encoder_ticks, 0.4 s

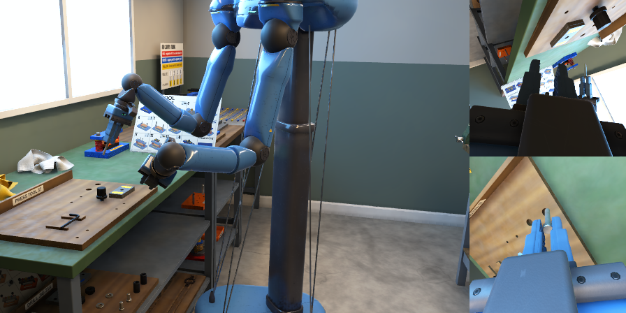R joints -5 12 117 -2 -106 68, 551 -184 1019, 40 0 -92, -82 -44 -36, 12. L joints 20 10 93 58 -108 51, 491 176 956, 10 -83 -56, 78 -28 56, 21. Torso joints 733. Base. Camera 783 1491 1376, -39 -89 -24, -92 40 2
1995,2189,3380,2027,844,2816,12,2280,2157,3111,2713,816,2630,21,733,0,0,2048

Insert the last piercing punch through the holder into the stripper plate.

2164,2205,3387,2087,802,2684,0,2375,2058,3286,2555,785,2513,21,733,0,0,2048
